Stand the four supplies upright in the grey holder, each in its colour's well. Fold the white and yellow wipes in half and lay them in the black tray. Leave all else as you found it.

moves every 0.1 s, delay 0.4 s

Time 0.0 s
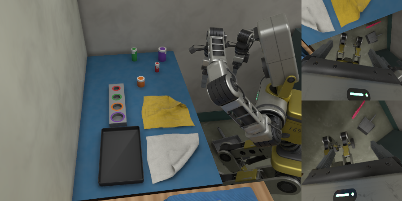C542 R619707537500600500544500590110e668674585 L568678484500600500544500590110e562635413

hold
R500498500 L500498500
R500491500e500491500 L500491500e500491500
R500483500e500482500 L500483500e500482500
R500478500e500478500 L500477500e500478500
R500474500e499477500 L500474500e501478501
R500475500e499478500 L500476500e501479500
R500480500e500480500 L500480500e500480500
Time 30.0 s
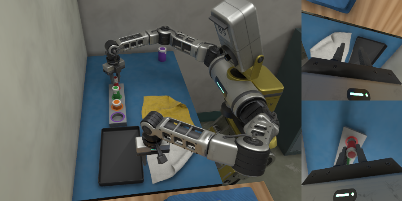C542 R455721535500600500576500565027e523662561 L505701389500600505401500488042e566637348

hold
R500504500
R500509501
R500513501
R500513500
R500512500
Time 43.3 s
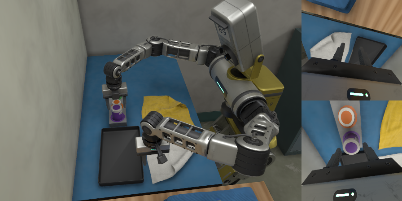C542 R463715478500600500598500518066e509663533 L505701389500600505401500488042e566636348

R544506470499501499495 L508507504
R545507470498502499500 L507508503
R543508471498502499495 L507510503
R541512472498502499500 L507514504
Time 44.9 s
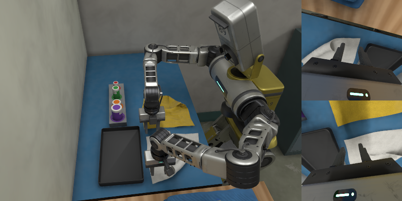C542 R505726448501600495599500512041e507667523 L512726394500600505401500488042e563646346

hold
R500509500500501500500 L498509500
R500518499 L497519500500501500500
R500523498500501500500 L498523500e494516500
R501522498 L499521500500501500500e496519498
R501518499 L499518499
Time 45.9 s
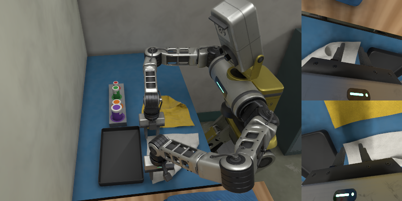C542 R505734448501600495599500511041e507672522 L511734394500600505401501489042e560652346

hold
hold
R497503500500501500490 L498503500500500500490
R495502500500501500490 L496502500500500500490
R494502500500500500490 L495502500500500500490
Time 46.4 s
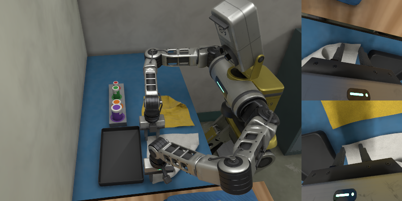C542 R505737447500600495599500511041e507673522 L511737394500600505401500489042e559654346

R493502500500500500490 L494502500501500500490
R494502500500500500492 L495502499501500500490
R494502500500500500490 L494502499500500501490
R493502500500500500493 L494502499500500501495
R493502500500500501495 L494502499500500500494
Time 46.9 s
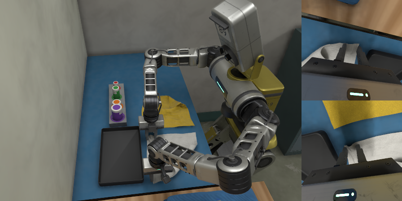C542 R504737447501600495599500510026e507673522 L510737394500600505401500489032e559654346

R493502500 L493502499
R493502500 L493502499500500500495
hold
R497502500
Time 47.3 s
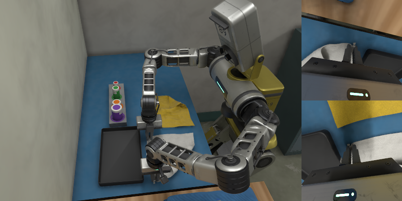C542 R502737447501600495599499511006e507673521 L508737393500600505401500489007e558654347

hold
hold
R498497500500500500497 L499497500500500501504
R498490500 L499490500
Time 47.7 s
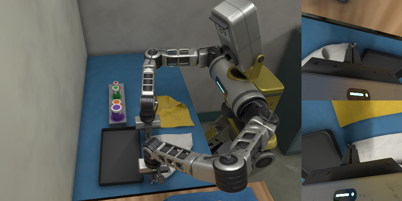C542 R500737447501600495599500511003e507673521 L506737393500600505401501489002e557654348

R499481501 L499481500
R500474502499500500504 L500474501
R499468502 L499467502501501500500
R499462503499500500500 L499462503502501500500
R499456504498500500500 L499457504502500500500e507483501
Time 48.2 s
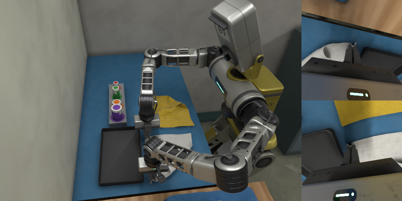C542 R500734447501600495599500511002e507673521 L505734393499600505401500489002e557654347

R498453504 L498453504502500499500e506481503
R498453504498500499500 L498453504502500499500e504483504
R499456504 L498456504502500500500e504485504
R499460504 L498460505e502486505
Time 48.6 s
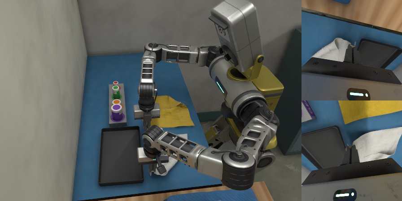C542 R499719448500600493599500510002e507666523 L505719394499600507401500490002e560649346

R497464504500501500500 L497464504e500487506
R496468504 L496468504e497488508
R495471504 L494470504e496488509
R489471504 L488471504500501500500e493488512
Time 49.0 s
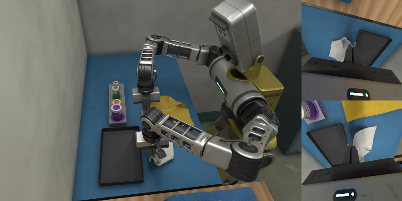C542 R499700450501600490599500510002e508657526 L504701396499600510401500490002e563641348

R482472503 L481472504
R473477502499501501500 L472477502500500501500
R464482501499501503500 L463483501500500503500
R457489499500500505500 L456490499499500505500
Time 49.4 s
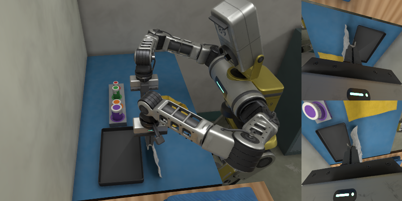C542 R497686452501600490600500510002e509649526 L502685398499599510401500490002e562635351

R453495497500500508500 L453495497499500508500
R453500496499500510500 L453499496499500510500
R455501496499500511500 L455501495499500510500
R461502496499500509500 L461502495499500509500
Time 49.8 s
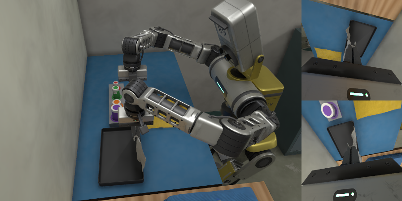C542 R483674453498599489600503509002e510645522 L488674399497599510400497491002e555632360

R468502496499500508500 L468502496499500508500
R475502497499500507500 L475502497499500507500
R482501498500500505500 L482501498499500505500
R490501499 L490500499
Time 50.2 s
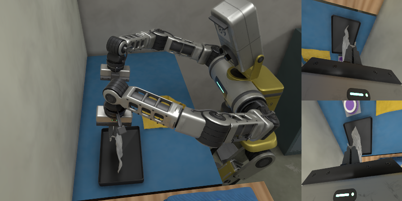C542 R463674451485598488598516509002e510644514 L468674397484598509402485491002e545634370

R497500499 L497500499500500501500
hold
hold
hold
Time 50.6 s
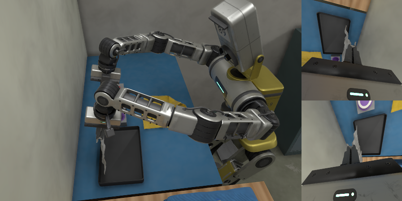C542 R453674450478597488597524509002e510644509 L458674396476597508403477491002e540637375

hold
hold
hold
hold
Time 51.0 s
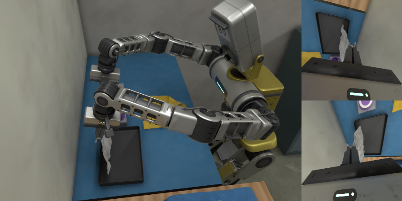C542 R453674450477597488597524509002e511644508 L458674396475597508403476491002e540637376

hold
hold
hold
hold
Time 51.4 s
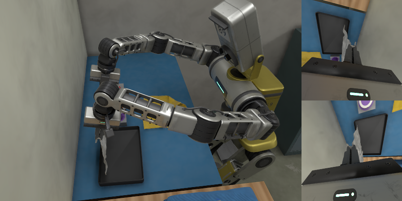C542 R453674450477597488597524509002e511644508 L458674396475597508403476491002e540637376

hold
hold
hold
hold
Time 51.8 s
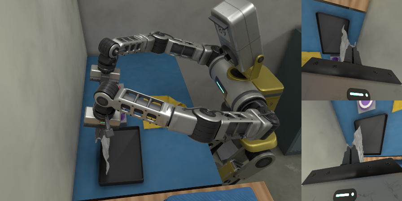C542 R453674450477597488597524509002e511644508 L458674396476597508403476491002e540637376

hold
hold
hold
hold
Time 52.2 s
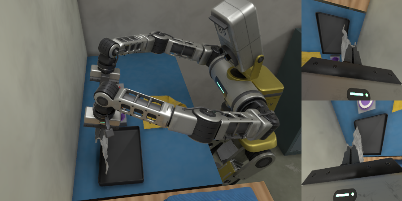C542 R453674450477597488597524509002e511644508 L458674396476597508403476491002e540637376

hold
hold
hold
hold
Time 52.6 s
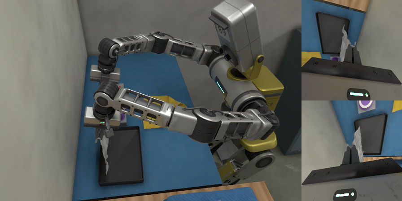C542 R453674450477597488597524509002e511644508 L458674396476597508403476491002e540637376

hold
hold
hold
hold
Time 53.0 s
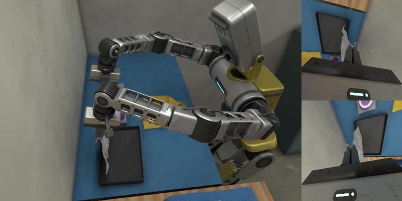C542 R453674450477597488597524509002e511644508 L458674396476597508403476491002e540637376

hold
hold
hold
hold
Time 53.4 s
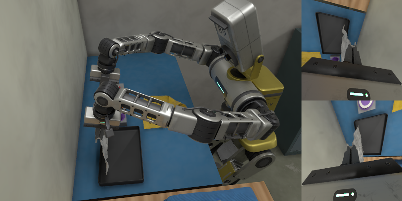C542 R453674450477597488597524509002e511644508 L458674396476597508403476491002e540637376

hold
R500510500 L500510500
R502521500 L502521501e503503491
R510526501500500498500 L510526501500500498500
R520525503500500496500 L520524502501500497500
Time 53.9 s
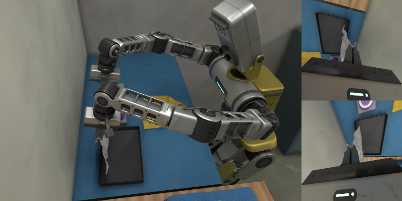C542 R453674450477597488597524509002e511644508 L458674396476597508403476491002e540637376

R526522503500500495500 L526522502501500495500
R529521502500500494500 L529521502501500494500
R530521502501500494500 L530521503500500494500
R530520503501500494500e500507515 L530520503500500494500
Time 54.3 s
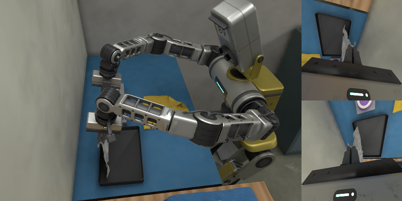C542 R455682450478597488597523509002e509648512 L460682396477597508403478491002e542638372

R530520504500500494500e500507515 L530520503501500494500
R530521503500500493500 L530520503501500494500
R530520502501500493500 L530520502501500493500
R529520503501500494500 L529521502501500493500
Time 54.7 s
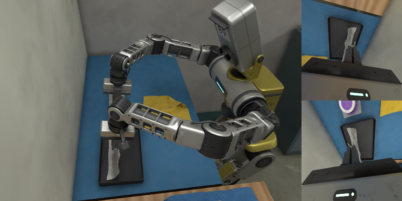C542 R468691451486598488598515509002e508653520 L472692397484598509402485491002e547640363

R522523503501500495500 L522523502500500495500e505504493
R514524501500500496500 L514523502500500496500e502505496
R505521500 L504521500e498507499
R498517500 L498517499
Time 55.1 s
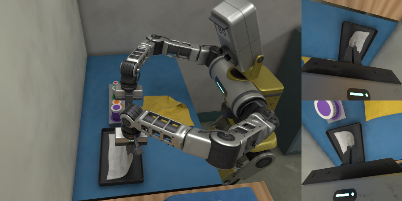C542 R481700452495599489599506509002e508656525 L486700399493599510401494491002e552642357

R496511500 L496511500
R498505500 L498505500
hold
L500500500
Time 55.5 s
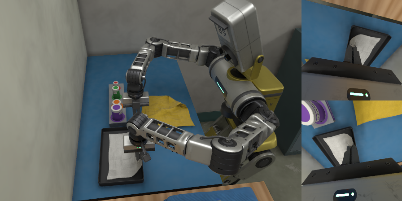C542 R488710453501599489600500509002e508662528 L493710399499599510400500491002e553645354

hold
hold
R500500500
R495502499 L495502499
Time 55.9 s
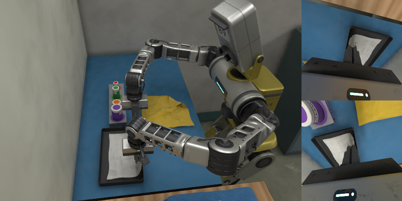C542 R487713453501599489600500509002e508663528 L492713399499599510400500491002e552646355

R486506499501500500500 L485506499500501500500
R477510498501501500500 L476510498499501500500
R472512497501501500500 L471512497
R471513497501501501500 L470513497499501501500
R471514498501501502500 L470513497498501502500
R472514498501500503500 L471514498498500503500
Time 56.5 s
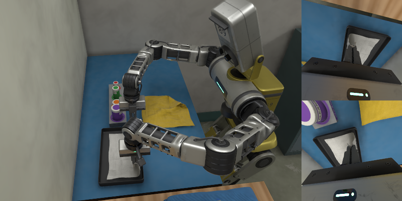C542 R483715453501600490600500509002e507664526 L487715399499599510400500491002e550647356

R473514498501500504500 L473514498499500504500
R478516498500500504500 L478516498499500504500
R486518498500500504500 L485518498499500503500
R493519499 L493519499499500502500
